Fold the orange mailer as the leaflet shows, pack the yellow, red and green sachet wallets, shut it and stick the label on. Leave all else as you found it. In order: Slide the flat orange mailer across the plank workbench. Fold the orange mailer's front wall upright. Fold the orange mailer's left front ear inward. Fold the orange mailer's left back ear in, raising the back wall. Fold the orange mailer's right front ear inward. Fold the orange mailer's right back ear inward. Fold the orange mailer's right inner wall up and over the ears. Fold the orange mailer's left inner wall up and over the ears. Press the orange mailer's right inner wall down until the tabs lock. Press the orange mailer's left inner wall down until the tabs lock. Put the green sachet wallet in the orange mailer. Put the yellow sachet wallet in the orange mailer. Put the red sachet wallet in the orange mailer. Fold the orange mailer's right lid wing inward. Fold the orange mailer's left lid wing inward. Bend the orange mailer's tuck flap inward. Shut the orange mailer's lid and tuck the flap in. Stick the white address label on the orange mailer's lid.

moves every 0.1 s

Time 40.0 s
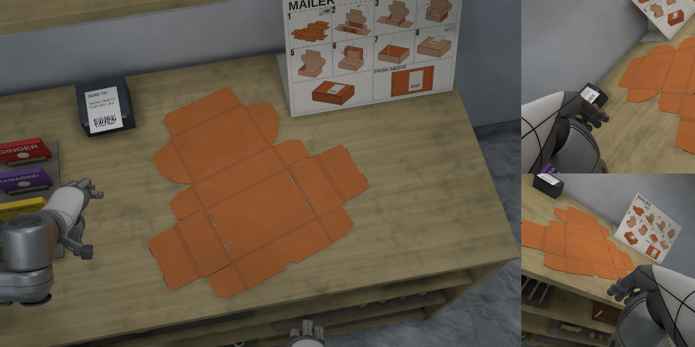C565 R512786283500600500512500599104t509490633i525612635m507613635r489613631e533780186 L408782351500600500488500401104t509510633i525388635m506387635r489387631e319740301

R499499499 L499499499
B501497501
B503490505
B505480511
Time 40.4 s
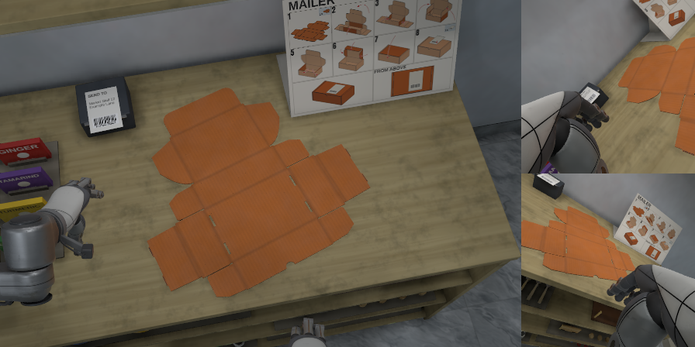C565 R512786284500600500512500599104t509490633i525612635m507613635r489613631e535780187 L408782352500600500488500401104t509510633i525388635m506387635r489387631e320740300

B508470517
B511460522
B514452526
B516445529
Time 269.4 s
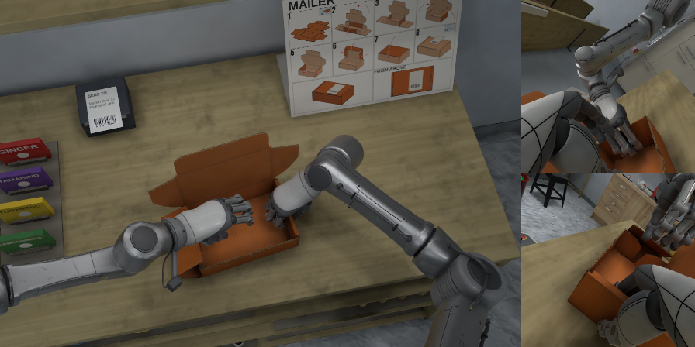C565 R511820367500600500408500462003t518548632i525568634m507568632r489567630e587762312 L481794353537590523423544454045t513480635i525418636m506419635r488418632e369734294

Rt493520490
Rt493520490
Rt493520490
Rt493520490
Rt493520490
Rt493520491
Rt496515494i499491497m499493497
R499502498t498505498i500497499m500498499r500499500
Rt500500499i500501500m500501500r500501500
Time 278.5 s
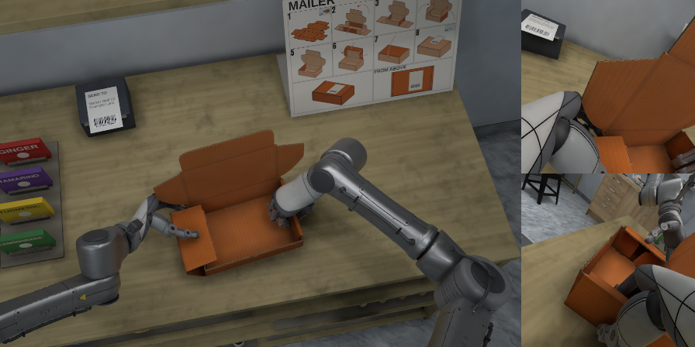C565 R513821367500600500406500467003t517543632i524563634m507562633r489563630e589762311 L456807363585552506523472407071t511494634i525407636m506405635r489409631e358749278

Rt493521491 Lt502469496i499514499m500510499
Rt493521491i499485494 Lt501477496i500513498m500513499r500503500
Rt493521491 L500503498t500490498i500511498r500506500
R500502500t493521491m499488494 L500503498t499494499i500508499m500510499r500504501
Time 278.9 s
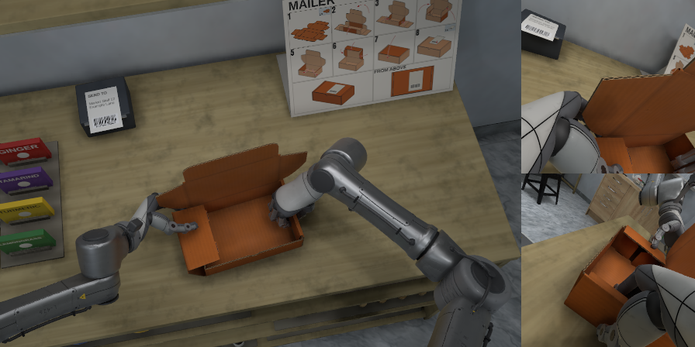C565 R513821367500600500406500467003t517543632i525562635m507562633r490563630e589762311 L456806363585552506523471407039t515473633i524419635m507415635r489413631e358748278

R501503499t493521491i498486494 Lt498505501i500498500m500501500r500498501
R501504499t493521490 Lt497516501i500489500m500493500r500491500
Rt493521490 Lt497520501i501487500m500490500r500491500
Rt493521491 L498501497t496522500i501489500m500491499
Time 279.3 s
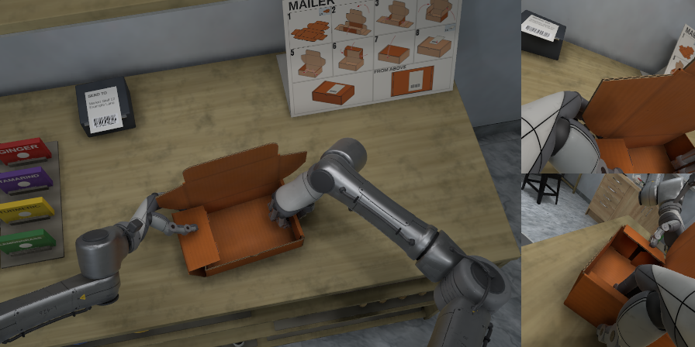C565 R513821367500600500406500467003t517542632i525562634m507562633r490562630e589763311 L456806363585552506523472407057t513483634i525410635m507409636r489407631e358749278

Rt493521491 L494495498501499501500t497517499i500495500m500496500
Rt493521491 L488489498501498500500i500499500
Rt493521491 L480486496t500499500
Rt493521491m499489493 L471486493500500501500t501495501
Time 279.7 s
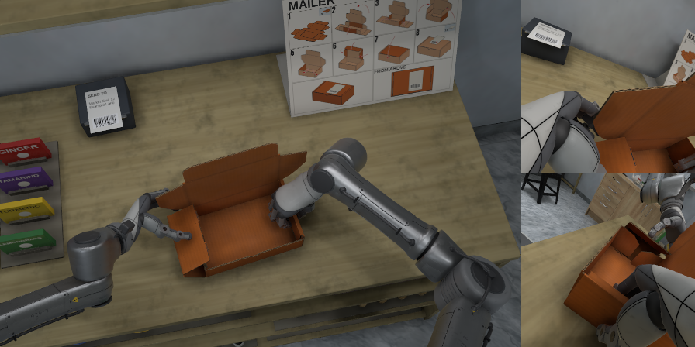C565 R513821367500600500406500467003t517542632i525562634m507562633r490562630e589763311 L451803362585552508525473407077t511498633i525405635m507405636r489405632e355746275

Rt493521491 L463487489501502502500
Rt493521492i497487495r500497499 L466486479502504504500
Rt493521491 L478483467504506507500e478468481
Rt493521491 L495480458504507510500e483471484
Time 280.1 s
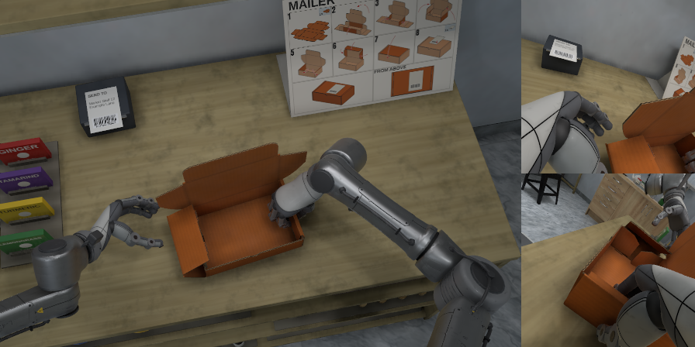C565 R513821367500600500406500467003t517542632i524562634m507562633r490562630e589763311 L438797354582557506523477405072t511493634i525405635m507405636r489405632e345735266

Rt493522491 L511480452504507511500e488476488
Rt493522491 L525482454504507512500e496481500
Rt493522491 L536486462505506515500e507486518
Rt493522491r500496498 L544491472505505517500e520492536
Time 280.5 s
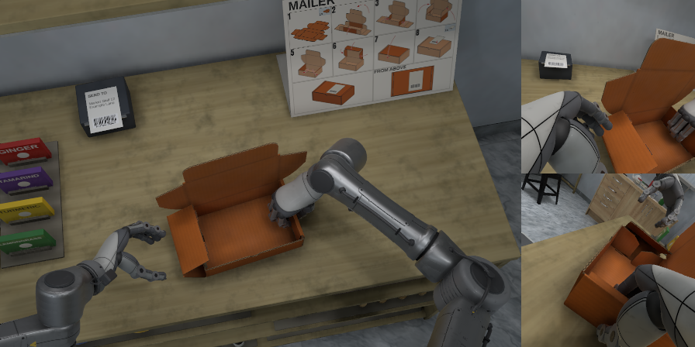C565 R513821367500600500406500467003t517542632i524562634m507562633r490562630e589763311 L443791337572569504519486403072t511493634i525405635m507405636r489405632e343728265

Rt493522491 L549495481505504519500e533497550
Rt493522491r500497499 L552498487504503519500e545499559
Rt493522491 L553499489504502519500e555500562
Rt493522491m499488494 L553500490505502520500e566500562
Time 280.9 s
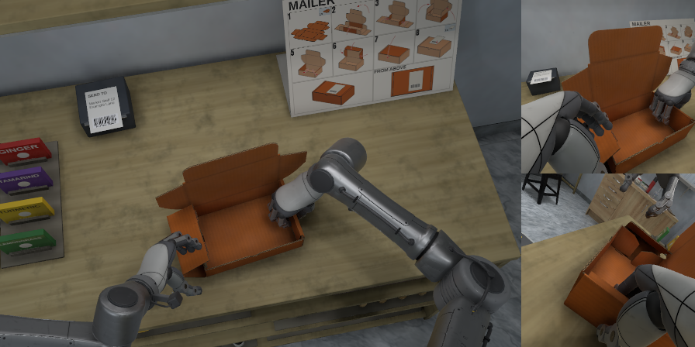C565 R513821367500600500406500467003t517542632i524562634m507562633r490562630e588762311 L465790330550586507516499401072t511493634i525405635m507405636r489405632e359727287

Rt493521491 L553502490505502521500e577499559
Rt493521491 L555506492505500520500e585503552
Rt493521491 L557512495505498519500e592506543
Rt493521491 L557518497505497517500e594511531
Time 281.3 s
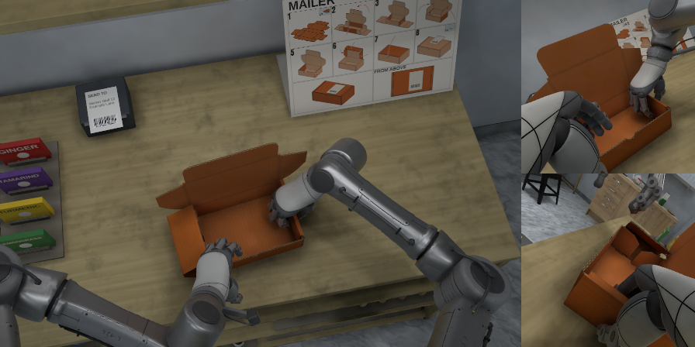C565 R513821367500600500406500467003t517542632i524562634m508562633r490562630e588762311 L486793327524596514515510402072t511493634i525405635m507405636r489405632e392729308

Rt493521491 L556523500504495515500e591517518
Rt493521491 L554526502504494514500e584519508
R500503499500501500500t493521491 L553527503504494513500e582520499
Rt493521491 L543526505503495511500e566519493
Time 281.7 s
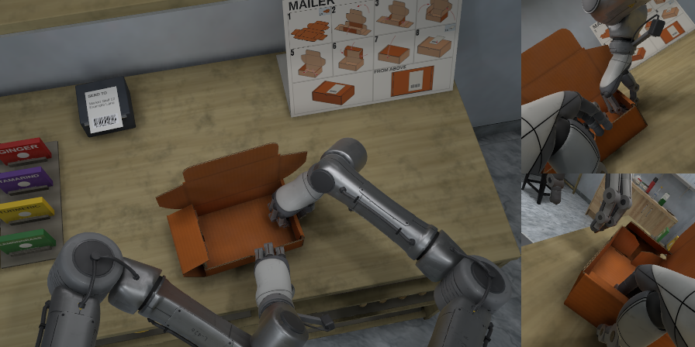C565 R513821367500600500406500467003t517542632i524562634m508562633r490562630e589763311 L507804329503598520520519404072t511493634i525405635m507405636r489405632e428736313

Rt493521491 L527525510502496507500e540525489
Rt493521491 L512519510502498503500e516524490
Rt493521491 L503509505e505513495
R500503499t493521491r500496498 L500501500501500500500e501505498
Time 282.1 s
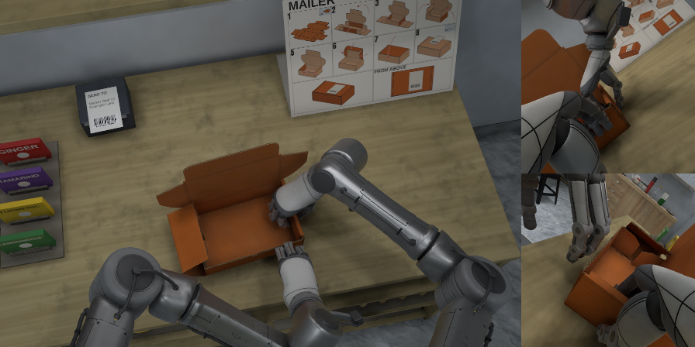C565 R513821367500600500406500467003t517542632i524562634m507562633r490562630e589762311 L515812332495598521522522405072t511493634i525405635m507405636r489405632e439744309

Rt493522491i499487495
Rt493522491
Rt493521491r500497499 L499500502500501500500
Rt493522491i498488495 L496500507500502500500
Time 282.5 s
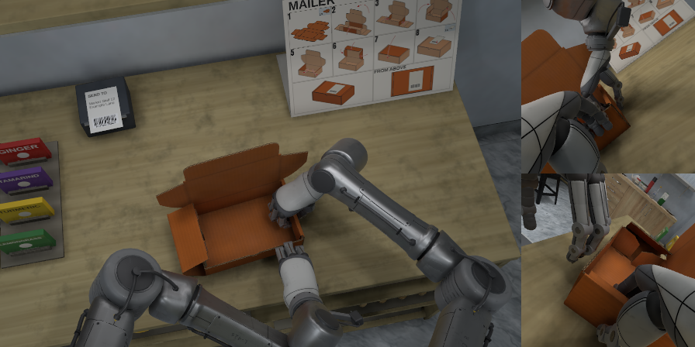C565 R513821367500600500405500467003t517542632i525562634m508562633r490562629e589762311 L514812332494597522522522405072t511493634i525405635m507405636r489405632e439745309

Rt493522491 L495499509
Rt493522491 L495499508500501499500
Rt493522491 L497499505
Rt493522491 L498500503m499496500
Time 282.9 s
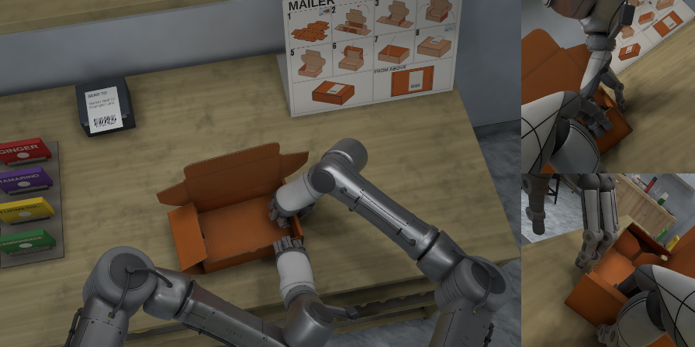C565 R513821367500600500405500467003t517542632i525562634m508562633r490562630e589762311 L513812335495597522520522405070t511493634i525405635m507409635r489405632e436744310

Rt493522491 L499498500500500500500
Rt493522491 L500495496m500493500
Rt493522491 L501488495m500493500
Rt493522491 L500480497e500488504
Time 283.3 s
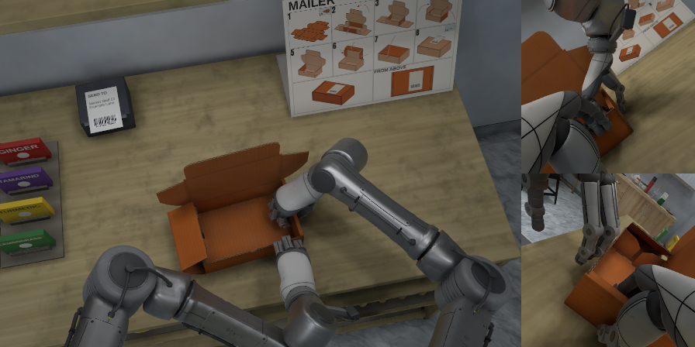C565 R513821367500600500405500467003t517542632i525562634m507562633r490562629e589762311 L513810335495597522520522405072t511493634i525405635m506403635r489405632e436743310

Rt493522491 L501479504m500501500
Rt493522491 L502484512m500502500
Rt493522491 L504490518
Rt493522491 L505494522m500501500
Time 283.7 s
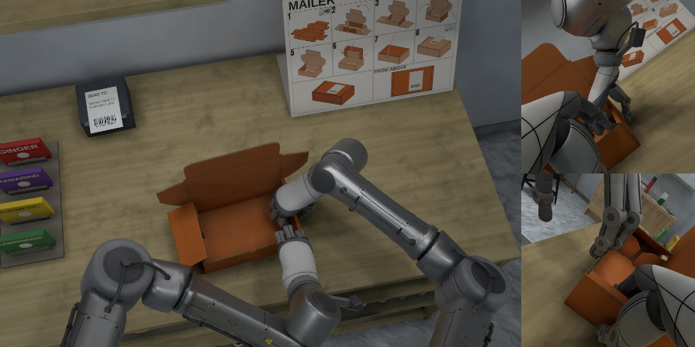C565 R513821367500600500405500468003t517542632i525562634m507562633r490562629e589762311 L514803339495598522520522405072t511493634i525405635m506404635r489405632e436738311

Rt493522491 L504497518m500501500
Rt493522491
Rt493522491 L500499501
Rt493522491
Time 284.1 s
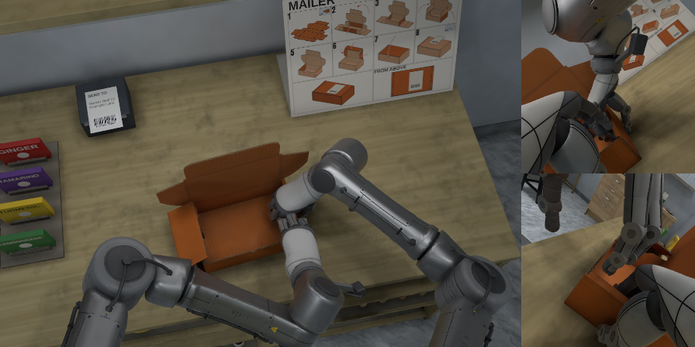C565 R513821367500600500405500468003t517542632i525562634m507562633r490562629e589762311 L516803344495598522520522405072t511493634i525405635m506405635r489405632e437737312

Rt493522491
Rt493522491 L499502499500501500500
Rt493522491 L498507498500502500500e499501500
Rt493522491 L498509498e500501500
Rt493522491r500497498 L499507499
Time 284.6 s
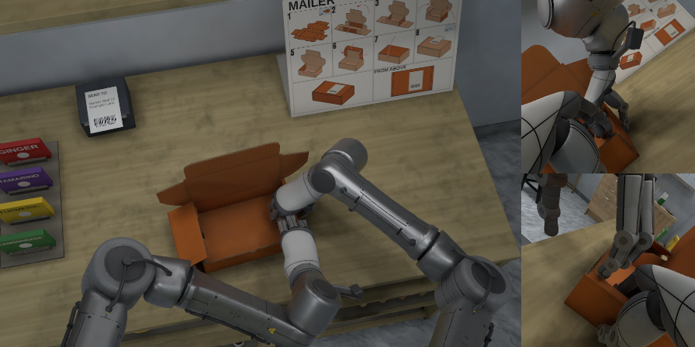C565 R513821367500600500405500468003t517542632i525562634m507562633r490562629e589763311 L515805344495598522518522404072t511493634i525405635m506405635r489405632e437738312

Rt493522491 L500505499
Rt493522491 L499506499
Rt493522491 L499508500
Rt493522491r499498499 L499509500
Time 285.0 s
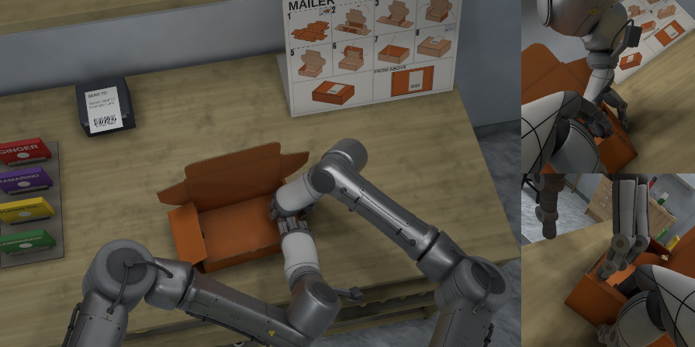C565 R513821367500600500405500468003t517542632i525562634m507562633r490561629e588763311 L516806344496597524519524405072t511493634i525404635m506405635r489405632e437739311

Rt493522491 L498511500
Rt493522491 L498513501
Rt493522491 L498514501i500503501
Rt493522491 L497516501
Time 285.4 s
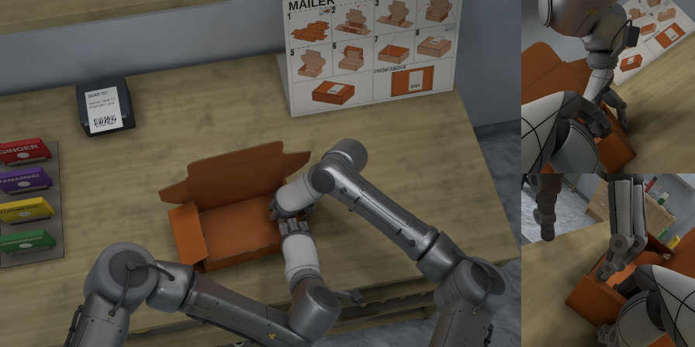C565 R513821367500600500405500468004t517542632i525562634m507562633r489562629e588763311 L516807343496597526518526405073t511493634i525403634m506405635r489405632e438740311

Rt493522491 L497516502i501504502
Rt493522491 Li501505502
Rt493522491 Li501506502
Rt493522490 Li501507502
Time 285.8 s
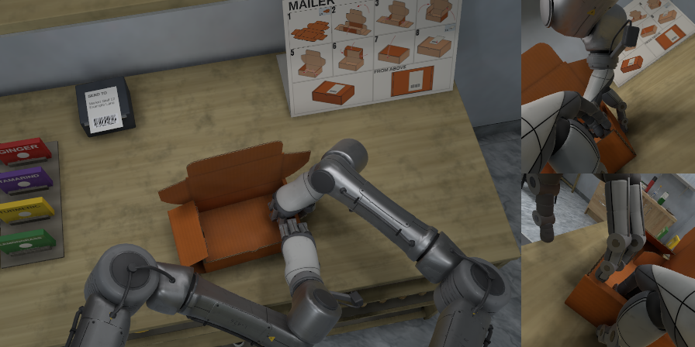C565 R513821367500600500405500468004t517542632i525562634m508562633r489562629e588763311 L516807343496596528518528406073t511493634i524403635m506405635r489405632e438740311

Rt493522490 Li502507502
Rt493522490 Li502507502
Rt493522491
Rt496511496i499494498m499494497r500499500 Li501508501
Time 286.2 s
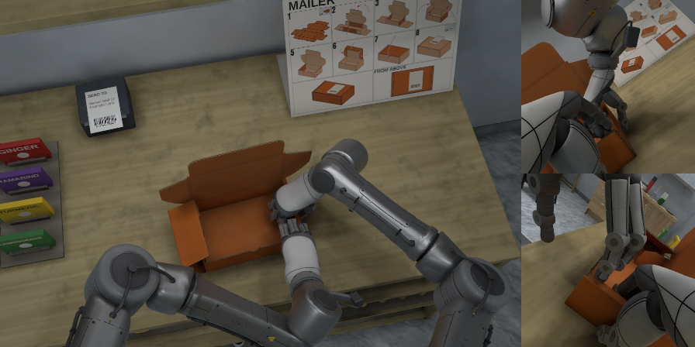C565 R513821367500600500405500468004t517542632i525562634m507561633r489561629e588763311 L516807343496596528518528406073t511493634i525403636m506405635r489405632e438740311

Rt500501500i500501500m500501500r500501500
Rt500499500
Rr500501500 L497515502493500501500i501508501
Ri500502501m500501500r500501500 Li501508501
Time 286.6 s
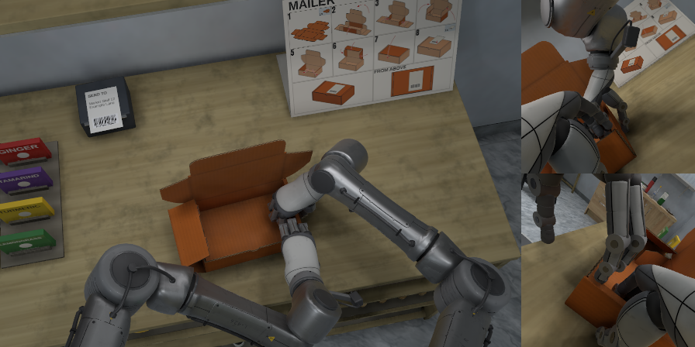C565 R513821367500600500405500468007t517539633i525562634m508563633r489562629e588763311 L516807344496596528518528406072t511493634i525404636m506405635r489405632e438740311

Rt500500499i500503501r500502500 Li501509501
Rt499496500i501508501m500505500r500505500 Li500509500
Rt498491501i501512501m500507501r500508501
Rt498491502i501514502m499507502r500507502 Li499510500
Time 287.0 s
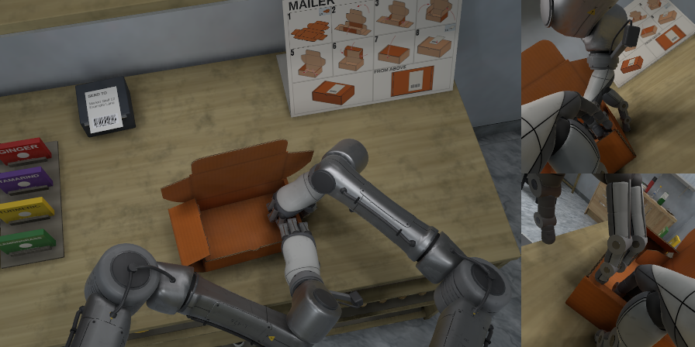C565 R513822367500600500405500468017t516533633i525566633m507568633r489569629e588763311 L516807344496596528518528406072t511493634i526404635m506405635r489405632e438740311

Ri501514503m499505502r500505502
Ri500513503m499505502
Ri500512502 Li500510501
Ri500512502m500504501r500501500
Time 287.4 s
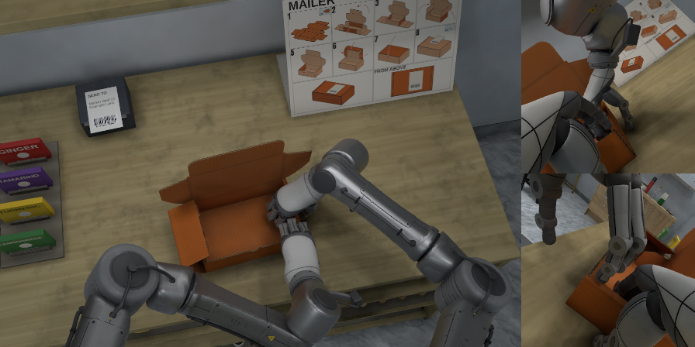C565 R513821367500600500405500467027t515529634i524572635m506572635r489572631e588763311 L516807344496596528518528406072t511493634i525404635m506405635r489405632e438740311

R498502500 Li500511502
R497500500i501509502m500503501
R497500499
R498500499m500499500
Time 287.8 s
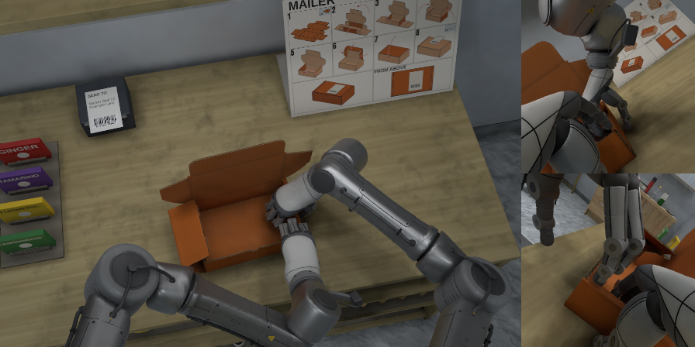C565 R513821367500600500405500467031t515529634i525578636m506575636r489573631e588763311 L516807344496596528518528406072t511493634i525404636m506405635r489405632e438740311

Ri501502501
Ri501500500 Li500511500
R499501500i500499500m500499500 Li500512500
Ri500498500
Ri500497500
Ri500496499
Ri500495499
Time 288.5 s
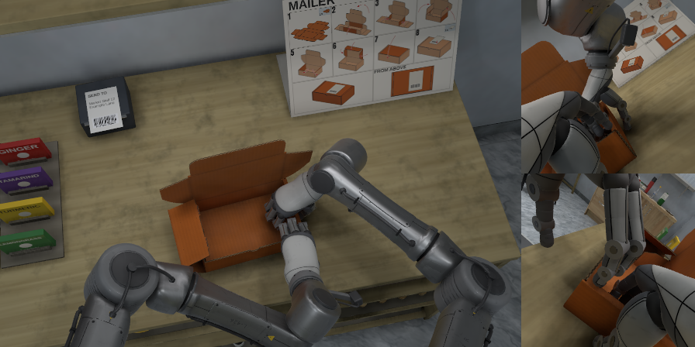C565 R512821367500600500405500468030t515529634i525577636m506573636r489573631e588763311 L516807344496596528518528406072t511493634i525405635m506405635r489405632e438740311

Ri500496499
Ri500497500
Li499512501
R499501502i499498500
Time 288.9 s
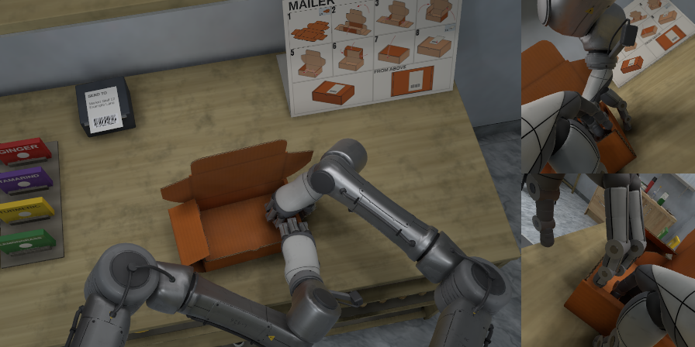C565 R513821367500600500405500468028t515529634i525573636m506573636r489573631e588763311 L516807344496596528518528406072t511493634i526405635m506405635r489405632e438740311

hold
Li499513501
Li499513500
Ri500501500
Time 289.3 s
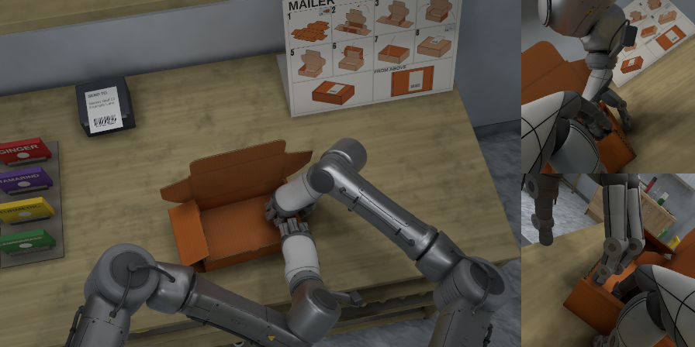C565 R512821367500600500405500467027t515529634i525571636m506573636r489573631e588763311 L516807344496596528518528406072t511493634i525404636m506405635r489405632e438740311

Ri500501499
Rm500500499 L497512500i499513501
Ri500501500 L497510500
R500500500 L498508500
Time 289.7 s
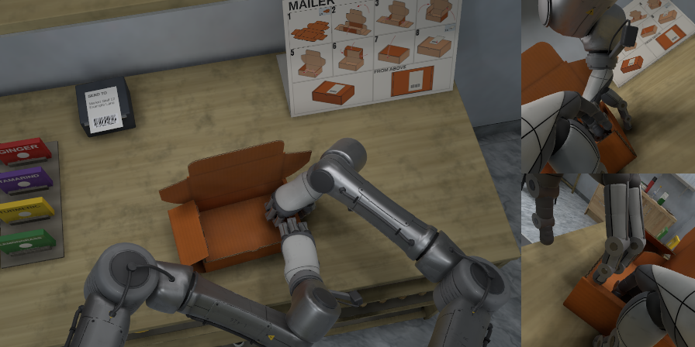C565 R512821367500600500405500467027t515529634i525572635m506573635r489573631e588763311 L516807344496596528518528406072t511493634i524405635m506405635r489405632e438740311

L498506500
Rm500500501 L499504500i500512500
L499502499
L499501498
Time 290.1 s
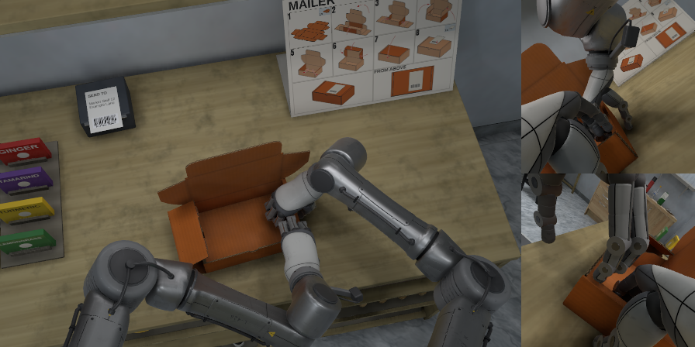C565 R512821368500600500405500467028t515529634i525573635m506573635r489573631e588763311 L516807344496597526519526405070t511493634i524408636m506405635r489405632e437740311

L499499498i501509500
L500497498e499496501
L500494497i501506500e499493502
L499491497i500502500
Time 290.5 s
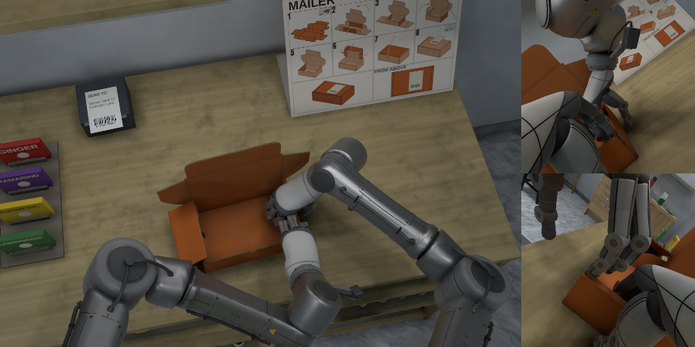C565 R513821368500600500405500467028t515529634i525573635m506573636r489573631e588763311 L516805344496597523518523404066t511493634i525416636m506405635r489405632e437738311

L498489498i500493500
L498492498i500490500
hold
hold
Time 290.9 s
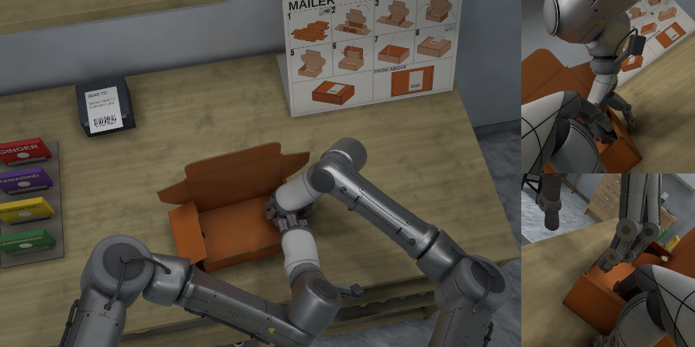C565 R513821368500600500405500468028t515529634i525573635m506573636r489573631e589763311 L515802344496597522518523404071t511493634i525407636m506405635r489405632e436736312

hold
R499501499 L492485497501505500500t500499500m500502500r500501500
R499502499 L484472495502510500500t501496500i500503500m500505500r500505500
R499503499 L478473497503515500500t501493500i500507500m500508500r500508500e464475507
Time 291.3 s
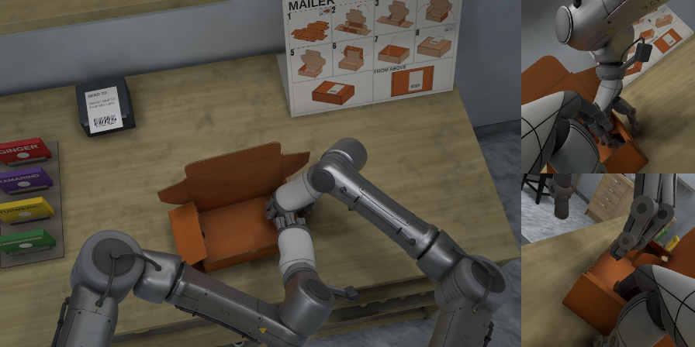C565 R513821368500600500405500467027t515529634i525573635m506573635r489573631e588763311 L513797343497597524512524404069t512492634i525407636m506407635r489407632e431733313

R499505499 L477483501504517500500t502490500i500510500m500510500r500510500e461475505
Rm500501500 L478489503504518499500t502490500i500510500m500505500r500505500
L478491504503519499500t501497500i500504500m500505500r500505500
L478493505503519499500t500497500i500503500m500503500
